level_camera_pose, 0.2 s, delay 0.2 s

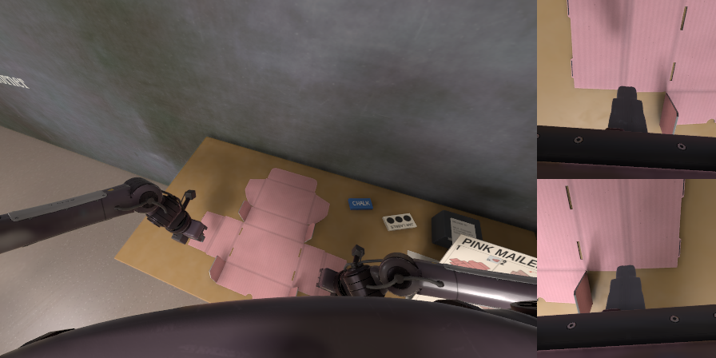R 173 717 111, -15 98 14, 93 18 -33, 0. L -227 719 257, 20 98 1, 92 -19 -35, 0. Base. Camera 803, 0 82 57, 100 0 0
R543679278485598514593518467000 L443680314520598501592481465000 B500500500

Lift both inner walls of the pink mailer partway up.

R563689282497600502595503470000 L431689330503600500592497461000
